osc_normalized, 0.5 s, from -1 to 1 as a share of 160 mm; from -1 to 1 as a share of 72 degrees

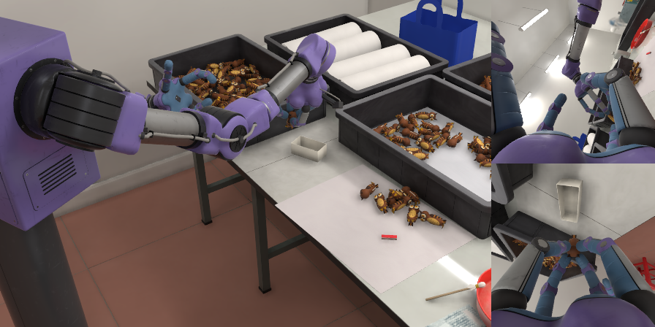R 818 -168 158, 25 42 -87, -73 67 12, 22, tips 0 -20 179, 21 1 179, 0 21 178, -20 1 179. L 636 -16 279, 13 -92 38, -80 -32 -51, 47, tips 0 34 179, 145 0 159, 0 -33 179, -146 0 157. Camera -514 -986 1039, 66 50 -56, 56 -82 -7

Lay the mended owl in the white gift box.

[0.159, -0.019, -0.148, -0.205, -0.112, 0.155, 0.94, 0.000, 0.000, 0.000, 0.000, 0.000, 0.000, 0.000, 0.000, 0.000, 0.000, 0.000, 0.000, 0.000, 0.000, 0.000, 0.000, 0.000, 0.000, 0.52, 0.000, 0.000, 0.000, 0.000, 0.000, 0.000, 0.000, 0.000, 0.000, 0.000, 0.000, 0.000]
